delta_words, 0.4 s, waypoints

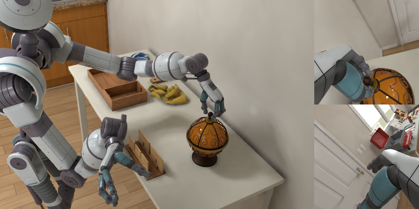R -63 901 782, 69 25 -68, -70 0 -71, 119, tips 21 -14 152, 30 130 154, 6 130 155. L 282 1077 1400, -1 100 -1, -78 0 63, 28, tips 22 -34 153, 34 -82 155, 9 -83 154. Base. Camera 1379, 1 59 80, 100 -2 0

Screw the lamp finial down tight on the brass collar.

R up 1 L near 2 ccw 48 close 2t500498500i500503500m500502500 B500500500
